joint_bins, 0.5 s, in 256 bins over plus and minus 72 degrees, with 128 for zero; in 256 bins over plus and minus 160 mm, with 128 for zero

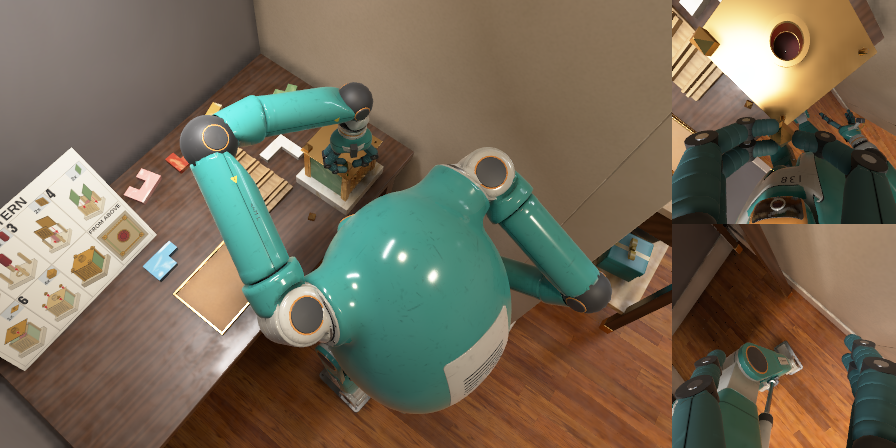R joints -52 12 -14 124 -4 -26 134, 36 -259 577, 40 -1 -91, -54 -81 -23, 126, tips 0 -75 146, 12 74 147, -12 74 147. L joints 143 25 -86 107 -62 73 -18, 289 -114 991, 0 0 -100, -57 -82 0, 12, tips 0 16 129, 12 -13 131, -12 -13 131. Torso joints 418. Base. Camera -144 363 2012, 30 -31 -90, -68 -73 3

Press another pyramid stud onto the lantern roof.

128 128 128 128 128 128 128 255 128 128 128 128 128 128 128 128 128 127 122 125 124 127 131 126 0 128 128 128 128 128 128 128 128 128 128 128 128 128
